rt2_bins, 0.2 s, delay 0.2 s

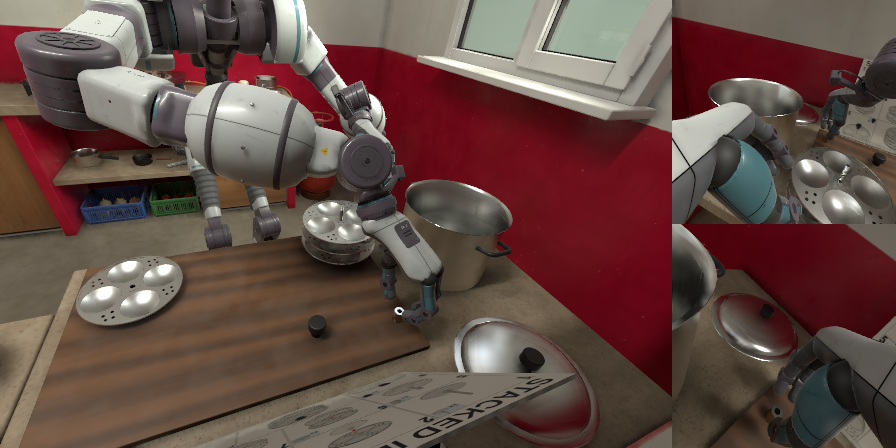R 923 80 63, 3 1 -100, 98 18 3, 30, tips 22 33 153, 34 83 155, 9 83 154. L 630 177 136, 38 -56 -74, -87 -49 -8, 37, tips 21 -29 154, 33 -86 155, 9 -87 155. Base. Camera 1163 -237 480, -68 45 -58, 50 86 8

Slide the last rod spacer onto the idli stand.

0 130 128 121 128 128 128 196 128 130 128 128 126 128 128 126 128 128 128 128 128 128 128 175 128 128 128 128 128 128 128 128 128 128 128 128
